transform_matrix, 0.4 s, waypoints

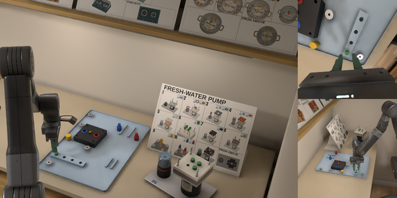R 509 117 61, 0 0 -100, -96 -29 0, 29. Base. Camera -711 -540 1219, 81 17 -56, 23 -97 4
matrix: 0.289 -0.957 -0.001 0.509 -0.957 -0.289 0.001 0.117 -0.001 0.001 -1.000 0.061; gripper: 0.029
base: 0.000 0.000 0.000

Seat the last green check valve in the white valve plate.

matrix: 0.289 -0.957 0.004 0.510 -0.957 -0.289 -0.002 0.116 0.003 -0.003 -1.000 0.033
